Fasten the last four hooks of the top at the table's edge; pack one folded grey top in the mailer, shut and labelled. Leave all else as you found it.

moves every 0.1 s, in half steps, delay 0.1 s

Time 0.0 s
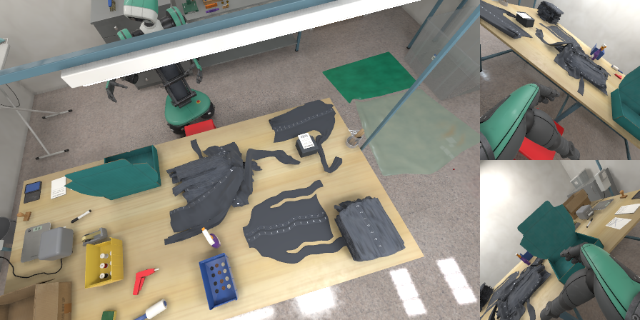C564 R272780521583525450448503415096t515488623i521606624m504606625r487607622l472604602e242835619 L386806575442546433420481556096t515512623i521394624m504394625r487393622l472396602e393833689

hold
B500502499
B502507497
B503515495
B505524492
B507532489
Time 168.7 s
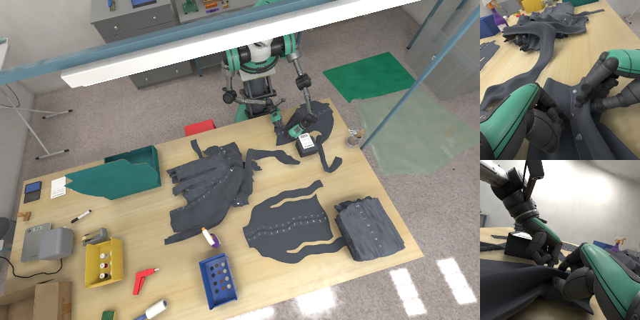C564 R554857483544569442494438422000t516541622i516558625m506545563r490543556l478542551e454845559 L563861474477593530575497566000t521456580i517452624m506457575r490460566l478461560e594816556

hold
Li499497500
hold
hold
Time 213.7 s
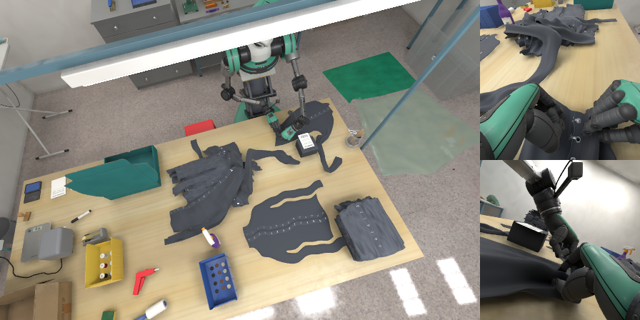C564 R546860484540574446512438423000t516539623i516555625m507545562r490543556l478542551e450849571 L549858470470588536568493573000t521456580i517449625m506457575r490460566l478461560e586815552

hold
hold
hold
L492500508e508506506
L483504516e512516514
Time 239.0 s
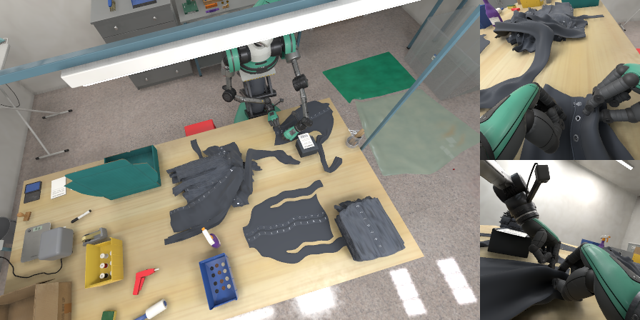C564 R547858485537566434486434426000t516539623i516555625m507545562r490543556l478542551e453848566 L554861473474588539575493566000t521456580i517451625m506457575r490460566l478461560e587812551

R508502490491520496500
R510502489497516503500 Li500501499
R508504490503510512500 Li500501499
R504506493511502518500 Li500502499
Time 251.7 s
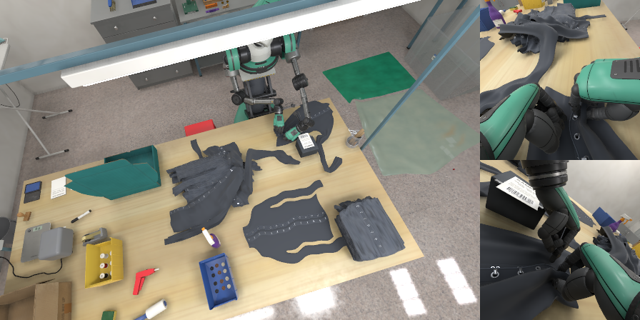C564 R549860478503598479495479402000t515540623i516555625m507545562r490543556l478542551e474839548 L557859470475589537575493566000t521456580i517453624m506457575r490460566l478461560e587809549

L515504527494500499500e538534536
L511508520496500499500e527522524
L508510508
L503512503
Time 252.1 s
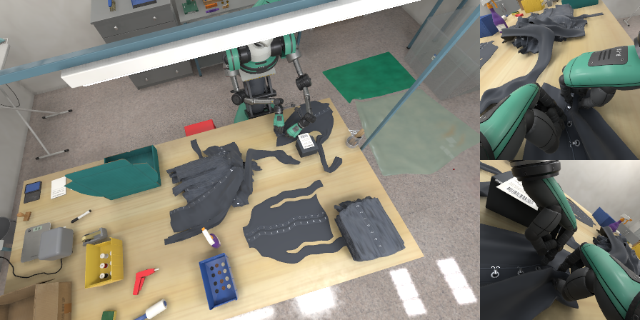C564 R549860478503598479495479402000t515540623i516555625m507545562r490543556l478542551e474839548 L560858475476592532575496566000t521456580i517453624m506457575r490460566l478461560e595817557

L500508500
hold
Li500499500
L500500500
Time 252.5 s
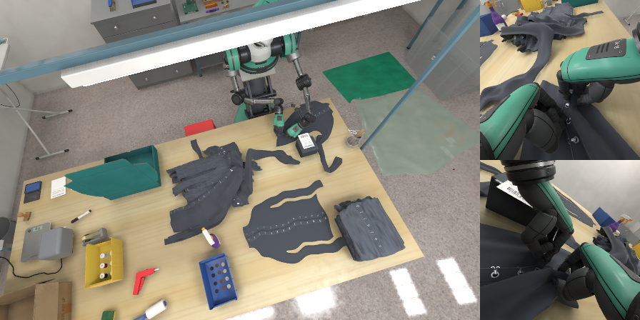C564 R549860478502598479495479402000t515540623i516555625m507545562r490543556l478542551e474839548 L561860476477592532575496566000t521456580i517453624m506457575r490460566l478461560e595818557

hold
R500502500500494500500
R498502500500486500500
R498502500500480500500 Li499497501
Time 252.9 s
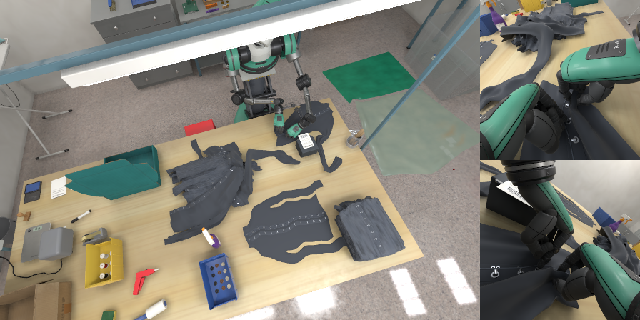C564 R549860478503598479496479402000t515540623i516555625m507545562r490543556l478542551e473839548 L561860476477592532575496566000t521456580i518454624m506457575r490460566l478461560e595818557

R496502499500478500500
R498502499500478500500 Li499496501
R496502501500476500500
R498502500500476500500
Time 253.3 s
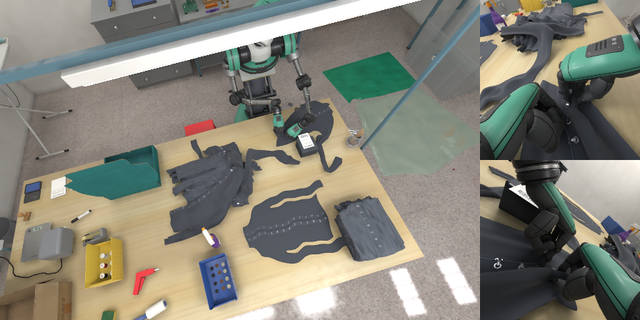C564 R548860478506598480510479403000t515540623i516555625m507545562r490543556l478542551e468839548 L561860476477592532575496566000t521456580i517453624m506457575r490460566l478461560e595818557

R498502500500476500500e466494486 Li499496501
R498502500500482500500
Re480492486 Li499495502
hold
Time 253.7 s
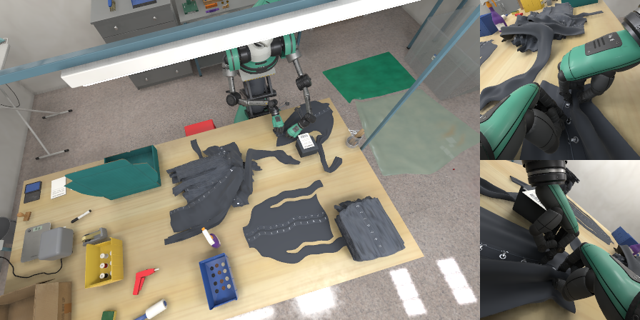C564 R548860478509598481524479405000t515540623i516555625m507545562r490543556l478542551e463839546 L561860476477592532575496566000t521456580i517453624m506457575r490460566l478461560e595818557

R500502500
hold
R500502500500498500500
R498502499500488500500
R498502499500480500500 Li500498501
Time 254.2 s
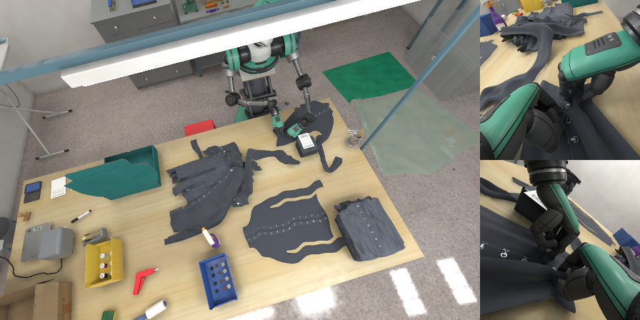C564 R548860478509598481526479406000t515540623i516555625m507545562r490543556l478542551e462838545 L561860476477592532575496566000t521456580i517451625m506457575r490460566l478461560e595818557

R498502499500474500500
R498502499500472502500 Li500499500
R498502499500472502500
R496504499500474500500
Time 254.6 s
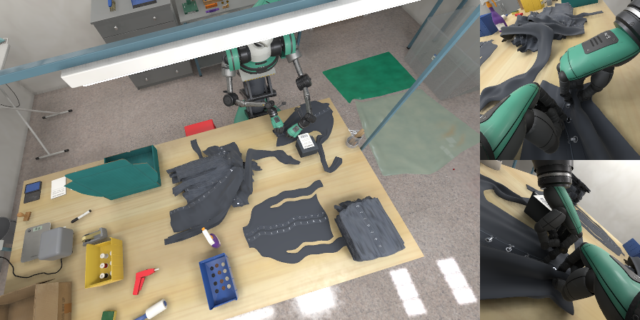C564 R548860478512598482538479410000t515540623i516555625m507545562r490543556l478542551e457837544 L561860476477592532575496566000t521456580i517451625m506457575r490460566l478461560e595818557

Li499496501
R498502499500492500500
L500498500
Li499495501
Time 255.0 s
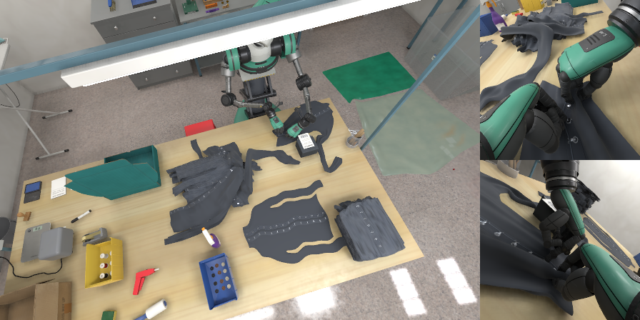C564 R548860478514598484550479416000t516540623i516555625m507545562r490543556l478542551e454836543 L561860476477592532575496566000t521456580i517453624m506457575r490460566l478461560e595818557

hold
hold
R500502500500510500500 Li499495502
R502502501500520500500 L500500498
R502502501500524500500 Li499496501
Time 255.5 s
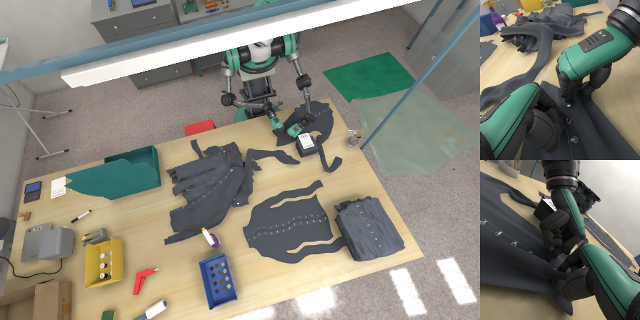C564 R548860478514598484549479416000t516540623i516555625m507545562r490543556l478542551e454836543 L561860476477592532575496566000t521456580i517452625m506457575r490460566l478461560e595818557

R502502501500524500500 L499500496
R502502501500524500500 Li499499500
R502502501500526500500
R504502501500526500500 L500500498i500501500
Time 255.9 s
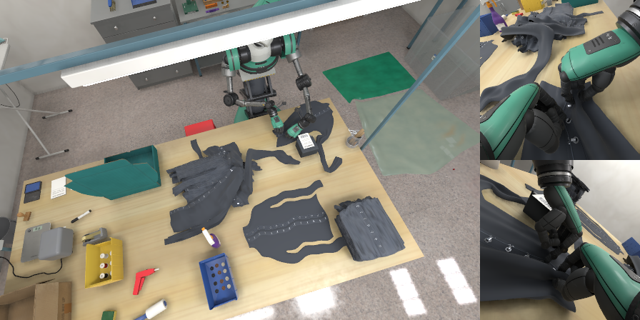C564 R548860478511598482535479409000t515540623i516555625m507545562r490543556l478542551e459838545 L561860475477592532575496566000t521456580i517450625m506457575r490460566l478461560e595817557

R504502501500526500500
R504502501500524500500 L499500496i500501500
R502502500500524500500
R502502500500516500500e516498498
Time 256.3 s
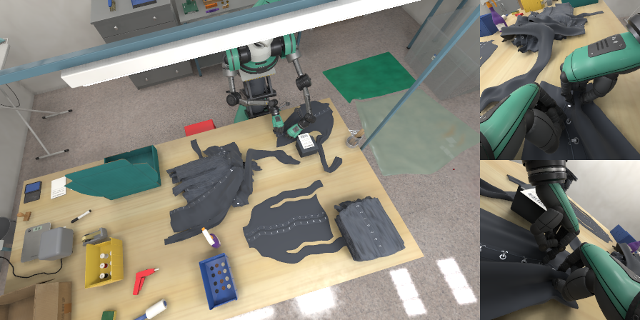C564 R548860478508598480519479404000t515540623i516555625m507545562r490543556l478542551e464839546 L561860475477592532575496566000t521456580i517451625m506457575r490460566l478461560e594817556

hold
hold
hold
L500504500
L500506498
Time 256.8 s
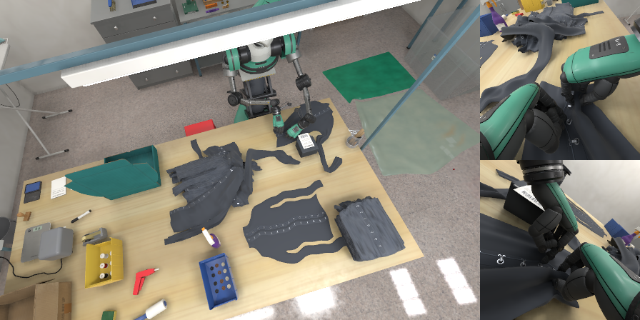C564 R548860478507598480513479403000t515540623i516555625m507545562r490543556l478542551e466839546 L561860475477592532575496566000t521456580i517452625m506457575r490460566l478461560e594817556

L499506496i499500500
R500502500 L501506496i500499500
R498502500500496500500 Li500499500
R497502503500490500500
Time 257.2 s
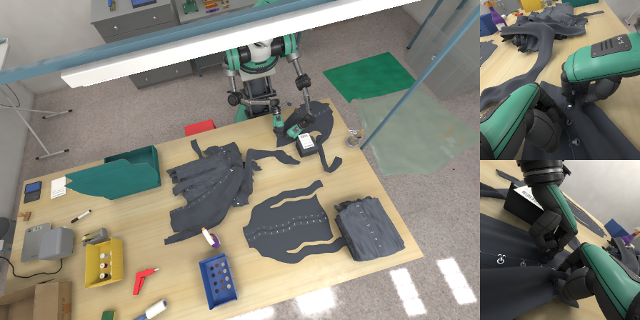C564 R548860478506598480513479403000t515540623i516555625m507545562r490543556l478542551e466839546 L561861474477592532575496566000t521456580i517454624m506457575r490460566l478461560e593816555

R495500505500488500500
R495500505500486500500 Li499497501
R495500505500486502500
R495500503500488502500
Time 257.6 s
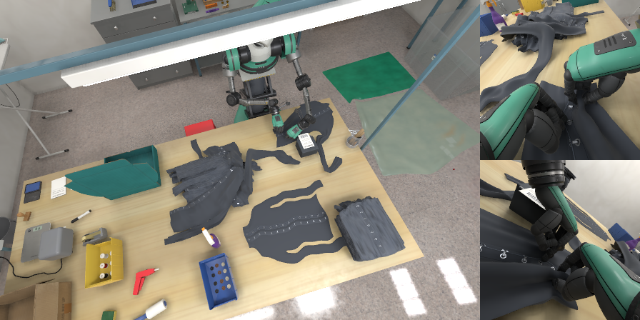C564 R548860479508598480519479404000t515540623i516555625m507545562r490543556l478542551e463839546 L561861474477592532575496566000t521456580i518455624m506457575r490460566l478461560e593816555

R499500502500492500500 Li499496501
hold
hold
L502502501
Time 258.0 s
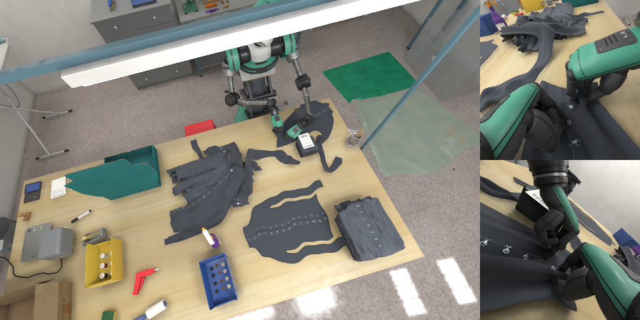C564 R547860480509598481526479406000t515540623i516555625m507545562r490543556l478542551e461839546 L561861474477592532575496566000t521456580i518455624m506457575r490460566l478461560e593816555

L502500500i499495502
L502498500
L502496500i499494502
hold
L503498497i499495501
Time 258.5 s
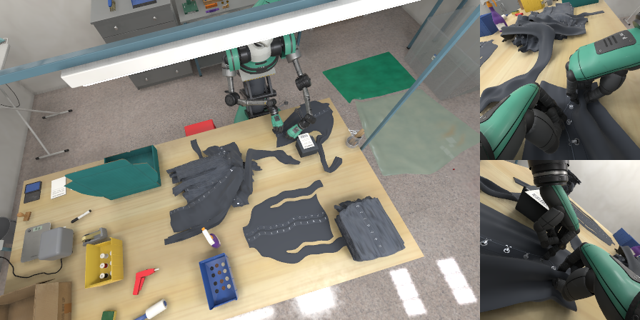C564 R547860480509598481526479406000t515540623i516555625m507545562r490543556l478542551e461839546 L561860474477592532575496566000t521456580i517452625m506457575r490460566l478461560e594816555

L503500495
L503502495i499497501
L501504498
L502504500
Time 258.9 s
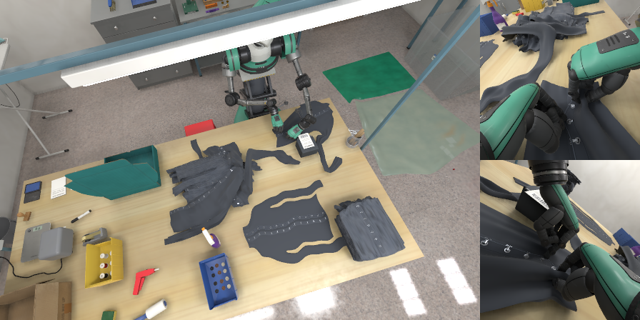C564 R547860480509598481526479406000t515540623i516555625m507545562r490543556l478542551e461839546 L562860473477592532575496566000t521456580i517451625m506457575r490460566l478461560e593815555

L502506500i499498501
hold
L500506500
L502506500500500500500
Li499499501
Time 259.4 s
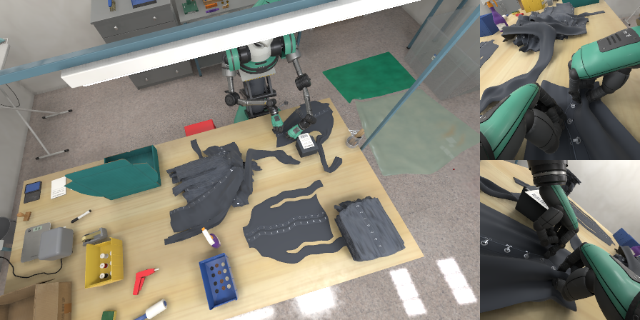C564 R547860480509598481526479406000t515540623i516555625m507545562r490543556l478542551e461839546 L562860473477592532575496566000t521456580i517451625m506457575r490460566l478461560e593815555

hold
hold
L500500502
L500496500
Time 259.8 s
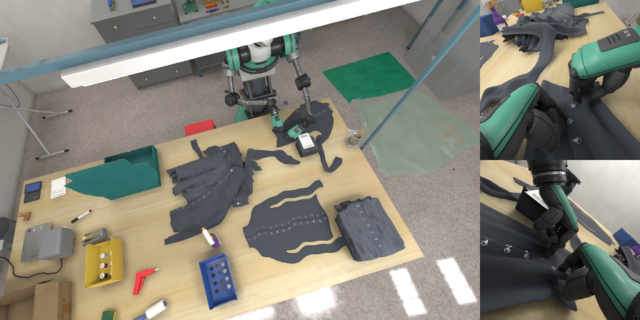C564 R547860480509598481526479406000t515540623i516555625m507545562r490543556l478542551e461839546 L562861473476592532575497566000t521456580i517452625m506457575r490460566l478461560e593815555

L500494498
L497494495
L497498495i500499500
L496504493i500501500
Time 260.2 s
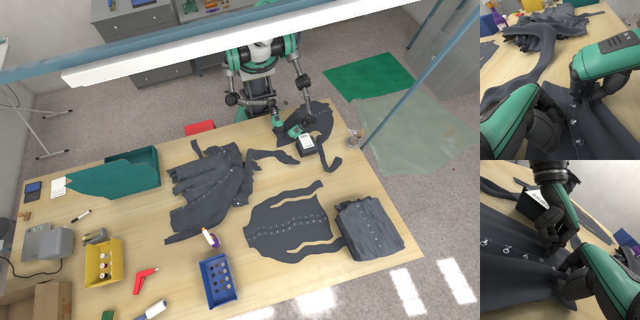C564 R547860480509598481526479406000t515540623i516555625m507545562r490543556l478542551e461839546 L562860473477592532575496566000t521456580i517451625m506457575r490460566l478461560e593815554

L497508497
L498508499
L500506500
hold
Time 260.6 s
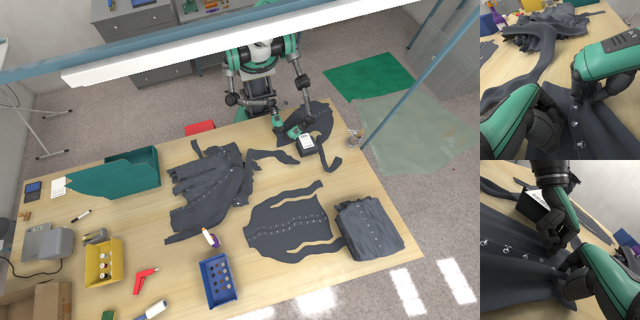C564 R547860480509598481526479406000t515540623i516555625m507545562r490543556l478542551e461839546 L561861472477592532575496566000t521456580i517453624m506457575r490460566l478461560e592814553

hold
R499500504500494500500 Li500498501
R498500507500488500500
R498500509500486500500 L502504500
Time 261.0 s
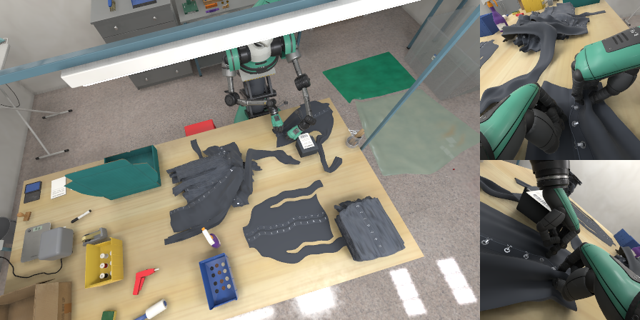C564 R547860480509598481527479406000t515540623i516555625m507545562r490543556l478542551e460839546 L561861472476592532575496566000t521456580i517453624m506457575r490460566l478461560e592814553

R498500507500486500500
R498500507500486500500 Li499497501
R498498507502488500500
hold
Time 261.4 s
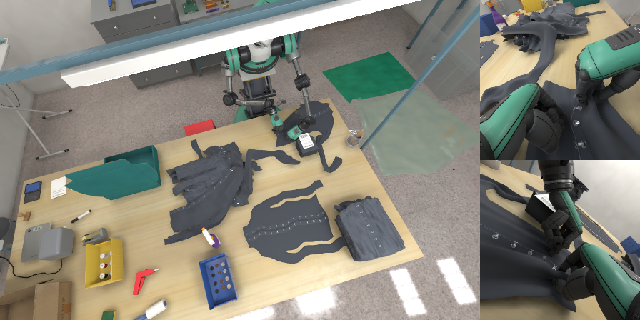C564 R547860481511598482536479409000t516540623i516555625m507545562r490543556l478542551e457839546 L561861472476592532575496566000t521456580i518453624m506457575r490460566l478461560e591814553

R500500502
Li499496501
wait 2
R500500502500498500500 Li499495502
R499500504500496500500
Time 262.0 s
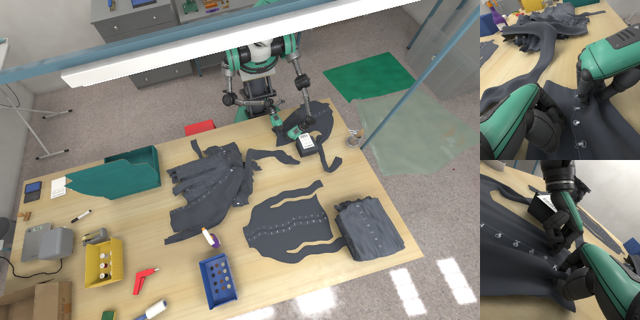C564 R547860482512598483538479410000t516540623i516555625m507545562r490543556l478542551e456838546 L561861472476592532575496566000t521456580i517454624m506457575r490460566l478461560e591814553

R499502506500494502500
R499502506500494502500
R499500506500494500500 Li499495502
R499500506
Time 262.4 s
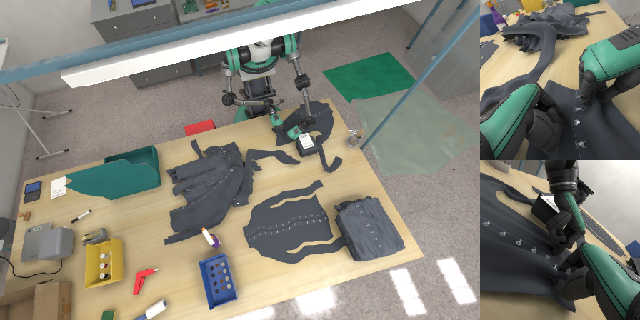C564 R547860483512598483541479411000t516540623i516555625m507545562r490543556l478542551e455838546 L561861472476592532575497566000t521456580i517453624m506457575r490460566l478461560e592814553

R499502504500496500500
hold
hold
R500500500
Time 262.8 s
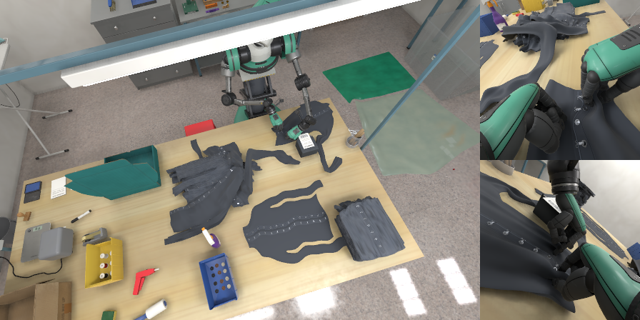C564 R547860484513598483543479412000t516540623i516555625m507545562r490543556l478542551e454838546 L561861472476592532575496566000t521456580i517453624m506457575r490460566l478461560e592814553

hold
Li499494502
R501500504500498500500
R499500506500496500500
R499500506500494500500
R499500504
hold
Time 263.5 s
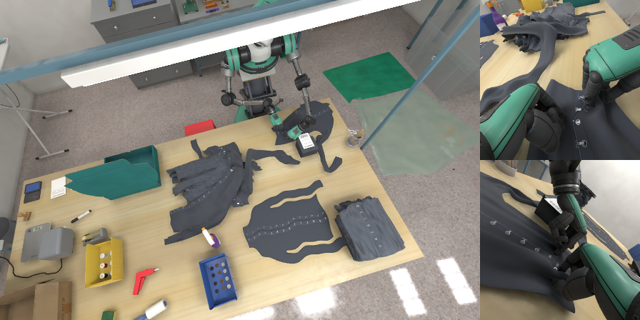C564 R547860485513598483545479413000t516540623i516555625m507545562r490543556l478542551e453838546 L561861472476592532575497566000t521456580i517452624m506457575r490460566l478461560e592814553

R500500502
R500500502
Li498494502
hold
R500500502
R499500504
R499500506
